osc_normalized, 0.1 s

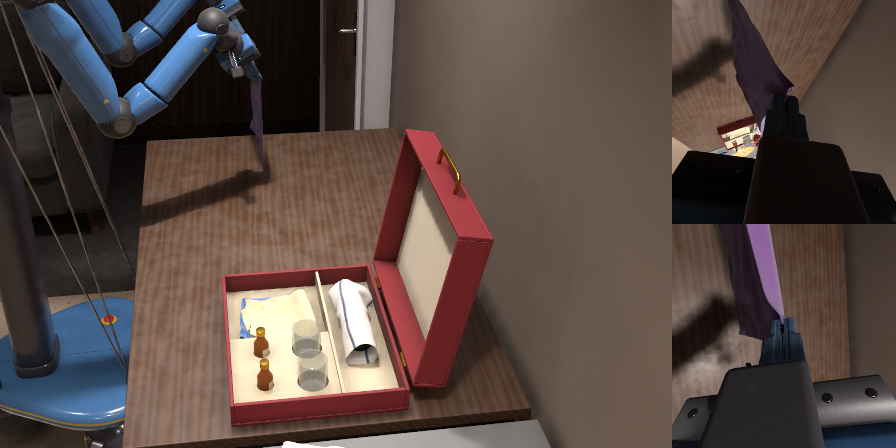R 563 -2 322, 47 40 -78, 86 1 52, 2. L 562 267 321, 45 -50 -74, 86 1 51, 2. Base. Camera 338 -2077 1172, 18 83 -53, 98 -20 1

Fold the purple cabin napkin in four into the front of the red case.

[-0.002, -0.003, 0.050, 0.000, 0.000, 0.000, 1.00, 0.002, 0.005, 0.053, 0.000, 0.000, 0.000, 0.90, 0.000, 0.000, 0.000]
